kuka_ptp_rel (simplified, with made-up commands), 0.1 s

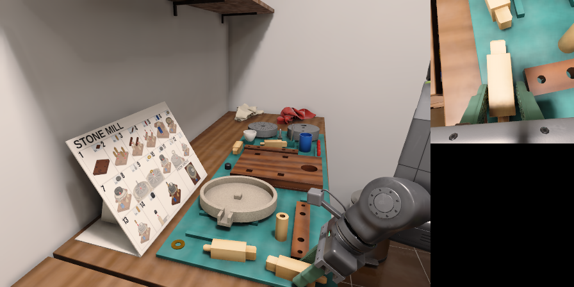R joints -75 48 112 -79 31 141, 298 423 830, 54 7 -84, 13 -99 0, 37. Torso joints 446. Camera 206 862 1258, 52 -78 -35, -84 -55 -2

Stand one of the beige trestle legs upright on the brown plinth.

PTP_REL {A1 0.14, A2 -0.12, A3 0.30, A4 -0.91, A5 -0.29, A6 1.01}
GRIP(0.0)
